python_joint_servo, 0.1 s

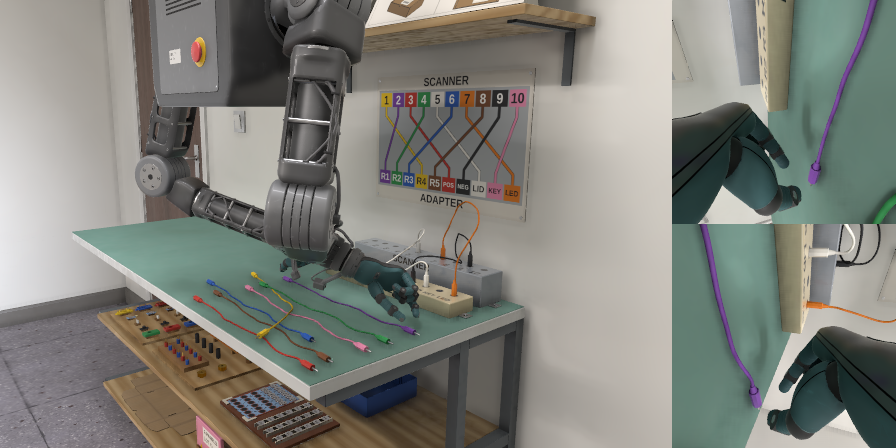R joints -20 13 -45 97 -67 -89 40, 265 -211 39, -4 -82 -57, 100 -5 -1, 12, tips 15 28 124, 15 66 125, 7 44 74, -10 40 66. L joints -13 20 -56 98 -59 -98 44, 261 213 42, -3 82 -57, -100 -3 0, 13, tips 15 -27 124, 16 -66 125, 6 -44 74, -10 -40 66. Torso joints 526. Base. Camera -510 -971 444, 60 77 -20, 79 -61 0
right.servo_j([-0.355, 0.225, -0.781, 1.694, -1.176, -1.560, 0.703])
right.gripper.move(0.012)
right.move_thumb(0.015, 0.028, 0.124)
right.move_index(0.015, 0.066, 0.125)
right.move_middle(0.007, 0.044, 0.074)
right.move_ring(-0.010, 0.040, 0.066)
left.servo_j([-0.223, 0.354, -0.973, 1.711, -1.021, -1.707, 0.775])
left.gripper.move(0.013)
left.move_thumb(0.015, -0.027, 0.124)
left.move_index(0.016, -0.066, 0.125)
left.move_middle(0.006, -0.044, 0.074)
left.move_ring(-0.010, -0.040, 0.066)
torso.move(0.526)
base.move(0.000, 0.000, 0.000)

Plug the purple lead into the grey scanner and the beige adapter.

right.servo_j([-0.332, 0.195, -0.774, 1.594, -1.176, -1.539, 0.765])
right.move_middle(0.006, 0.044, 0.074)
left.servo_j([-0.212, 0.317, -0.967, 1.606, -1.020, -1.674, 0.836])
left.gripper.move(0.012)
left.move_thumb(0.015, -0.028, 0.125)
left.move_index(0.015, -0.066, 0.125)
left.move_ring(-0.010, -0.040, 0.065)
